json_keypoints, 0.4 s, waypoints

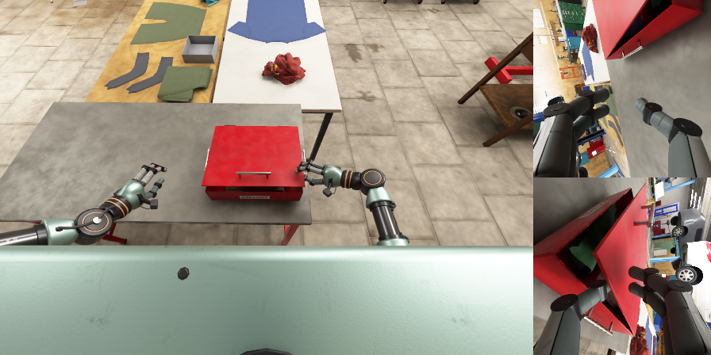R 460 -125 997, 35 86 -37, 27 29 92, 15, tips 0 -17 146, 12 16 146, -12 16 146. L 416 356 1057, 84 -24 -49, -44 25 -86, 32, tips 0 25 145, 12 -24 146, -12 -24 146. Base. Head 0 63. Camera 115 1 1638, 45 0 -89, 0 -100 0
{"right": {"points": [417.2, -227.7, 1041.9, 454.9, -129.9, 981.0, 464.6, -119.7, 1013.6], "thumb": [0.0, -16.7, 145.7], "index": [11.5, 16.2, 146.4], "middle": [-11.5, 15.6, 146.3]}, "left": {"points": [315.8, 384.7, 1115.6, 404.8, 362.3, 1034.3, 427.4, 349.4, 1078.8], "thumb": [0.0, 24.7, 145.5], "index": [11.5, -24.0, 146.4], "middle": [-11.5, -23.8, 146.3]}, "base": [0.0, 0.0, 0.000], "head": [0.001, 1.101]}

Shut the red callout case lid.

{"right": {"points": [414.2, -233.4, 1032.6, 454.0, -135.7, 973.0, 462.0, -125.8, 1004.0], "thumb": [0.0, -14.6, 145.3], "index": [11.5, 16.3, 146.3], "middle": [-11.5, 15.7, 146.2]}, "left": {"points": [315.7, 384.6, 1115.7, 404.7, 362.2, 1034.1, 427.5, 349.3, 1079.0], "thumb": [0.0, 24.6, 145.4], "index": [11.5, -24.1, 146.4], "middle": [-11.5, -23.3, 146.2]}, "base": [0.1, -0.1, 0.000], "head": [-0.001, 1.100]}
